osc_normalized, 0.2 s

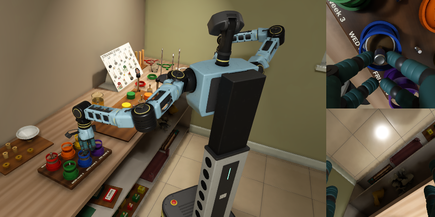R 394 -264 284, 0 0 -100, 0 100 0, 112, tips 19 -66 131, 19 66 131, -19 66 131, -19 -66 131. L 135 658 105, -1 0 -100, 99 17 -1, 11, tips 19 12 131, 19 -14 131, -19 -10 129, -19 7 129. Base. Camera -860 782 927, 76 -40 -51, -43 -90 6

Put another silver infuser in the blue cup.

[0.000, 0.000, 0.000, 0.000, 0.000, 0.000, -1.00, 0.000, 0.000, 0.000, 0.000, 0.000, 0.000, 0.000, 0.000, 0.000, 0.000, 0.000, 0.000, 0.030, -0.028, 0.054, 0.000, 0.000, 0.000, 0.68, 0.000, 0.030, 0.001, 0.000, -0.030, 0.001, 0.000, -0.028, 0.000, 0.000, 0.025, -0.001, 0.000, 0.000, 0.000]
